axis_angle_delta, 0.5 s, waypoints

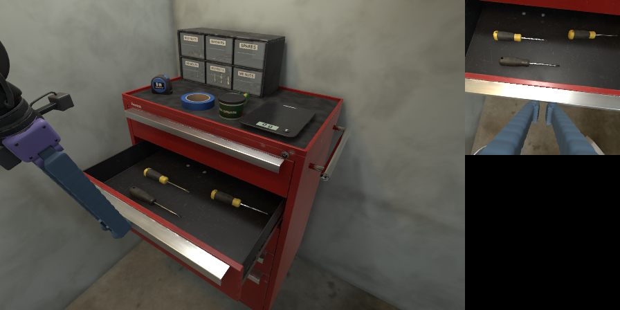R 617 -51 115, 21 -20 -96, -71 -71 -1, 15. Camera 173 -222 571, 81 -21 -54, -23 -97 4

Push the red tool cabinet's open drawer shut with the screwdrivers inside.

position: 8.0 -8.0 -0.3; rotation: -0.70 -0.72 0.01 6.9; gripper: 1.5
